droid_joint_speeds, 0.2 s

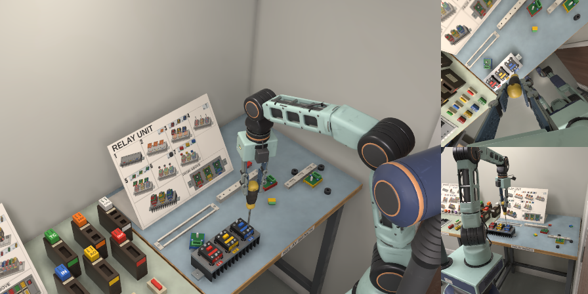R joints -34 11 -26 99 7 72 27, 455 89 276, -2 2 -100, -37 -93 -1, 31. Torso joints 366. Base. Camera -337 883 1382, 58 -49 -65, -62 -78 4

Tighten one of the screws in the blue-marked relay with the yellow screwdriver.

[0.21, 0.00, 0.25, -0.02, -0.09, 0.03, -1.90, 0.84, 0.000, 0.000, 0.000, 0.00]
